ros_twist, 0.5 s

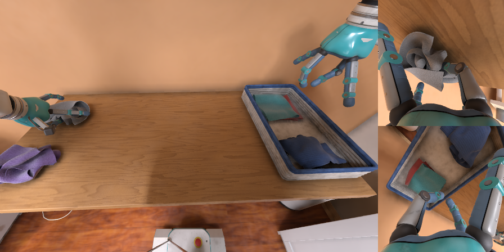R 476 -328 165, 1 5 -100, -3 100 5, 11, tips 0 -1 119, 98 0 106, 0 23 123, -98 0 107. L 494 448 25, 60 5 -80, -79 -10 -60, 63, tips 0 10 123, 98 0 107, 0 -66 123, -99 0 106. Base. Head 0 48. Camera 155 0 354, 67 0 -74, 0 -100 0

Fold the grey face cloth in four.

right_twist: {linear: {x: 0.000, y: 0.000, z: 0.000}, angular: {x: 0.00, y: 0.00, z: 0.00}}
right_gripper: {position: 0.011}
right_thumb: {thumb_x: 0.000, thumb_y: 0.000, thumb_z: 0.000}
right_index: {index_x: 0.000, index_y: 0.000, index_z: 0.000}
right_middle: {middle_x: 0.000, middle_y: 0.000, middle_z: 0.000}
right_ring: {ring_x: 0.000, ring_y: 0.000, ring_z: 0.000}
left_twist: {linear: {x: 0.015, y: 0.001, z: 0.031}, angular: {x: 0.00, y: 0.00, z: 0.00}}
left_gripper: {position: 0.062}
left_thumb: {thumb_x: 0.000, thumb_y: 0.000, thumb_z: 0.000}
left_index: {index_x: 0.000, index_y: 0.000, index_z: 0.000}
left_middle: {middle_x: 0.000, middle_y: 0.000, middle_z: 0.000}
left_ring: {ring_x: 0.000, ring_y: 0.000, ring_z: 0.000}
cmd_vel: {linear: {x: 0.000, y: 0.000}, angular: {z: 0.000}}
head: {pan: 0.00, tilt: 0.00}
